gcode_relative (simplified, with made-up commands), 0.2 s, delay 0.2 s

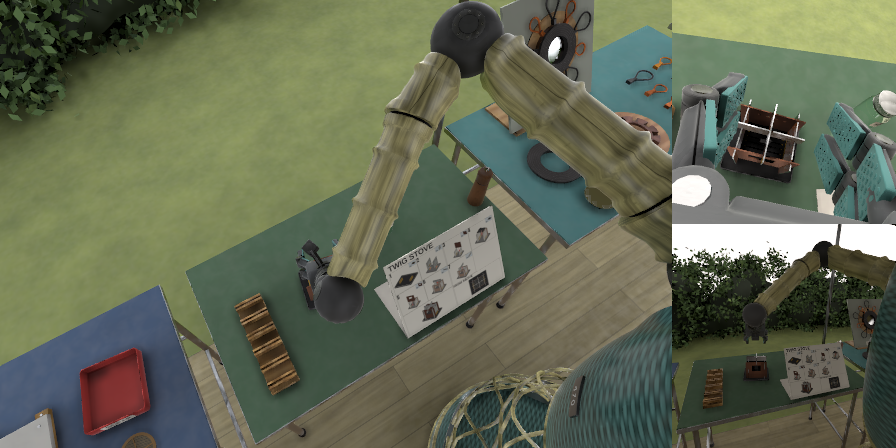R 708 -110 226, 51 -53 -67, -72 -69 0, 70. Base. Camera 438 225 1042, 29 -44 -85, -89 -44 -7

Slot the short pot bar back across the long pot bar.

M2
